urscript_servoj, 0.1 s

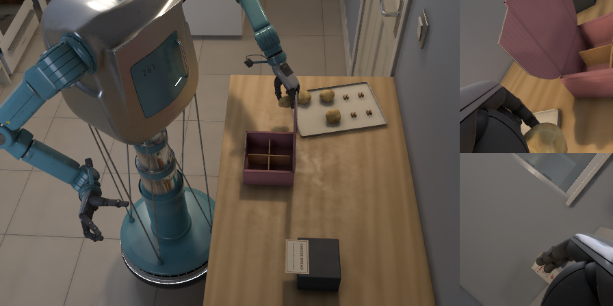R joints -46 29 -16 102 68 73 51, 223 -376 137, 98 12 15, 11 -99 8, 96, tips 15 -12 123, 21 106 124, 4 106 125. L joints -10 62 -19 123 28 -46 38, 364 307 89, 4 -5 -100, -98 19 -5, 28, tips 15 -16 124, 15 -73 125, 6 -44 65. Torso joints 440. Base. Camera 987 -801 1309, -41 51 -76, 82 57 -5
servoj([-0.8048, 0.5045, -0.2781, 1.7859, 1.1864, 1.2792, 0.8856]) # right
rq_move(0) # right
set_thumb([0.015, -0.012, 0.123]) # right
set_index([0.021, 0.106, 0.124]) # right
set_middle([0.004, 0.106, 0.125]) # right
servoj([-0.1710, 1.0877, -0.3313, 2.1509, 0.4882, -0.7996, 0.6612]) # left
rq_move(182) # left
set_thumb([0.015, -0.016, 0.124]) # left
set_index([0.015, -0.073, 0.125]) # left
set_middle([0.006, -0.044, 0.065]) # left
set_torso([0.440])
set_base([0.000, 0.000, 0.0000])

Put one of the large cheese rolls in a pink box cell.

servoj([-0.1457, 0.9712, -0.3655, 2.2765, 0.3613, -0.9663, 0.7199]) # left
rq_move(222) # left
set_thumb([0.015, -0.023, 0.123]) # left
set_index([0.016, -0.067, 0.124]) # left
set_middle([0.006, -0.045, 0.064]) # left
set_base([0.000, 0.000, -0.0003])
